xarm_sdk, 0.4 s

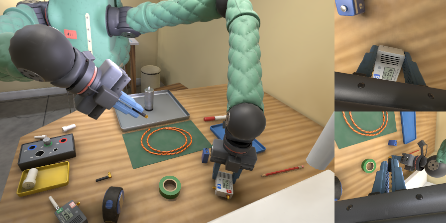R 805 377 234, -32 64 -70, -31 62 72, 7. L 821 637 21, 0 0 -100, 24 97 0, 44. Camera 1177 433 486, -83 4 -56, 1 100 7
right.set_servo_cartesian([805.2, 376.8, 234.0, 134.0, -0.1, -153.4])
right.set_gripper_position(51)
left.set_servo_cartesian([820.5, 637.5, 21.0, 180.0, -0.1, 165.9])
left.set_gripper_position(341)

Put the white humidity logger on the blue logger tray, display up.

right.set_servo_cartesian([804.6, 376.7, 234.5, 134.0, 0.1, -153.5])
right.set_gripper_position(49)
left.set_servo_cartesian([819.0, 630.0, 98.4, 183.2, 4.4, 159.5])
left.set_gripper_position(267)
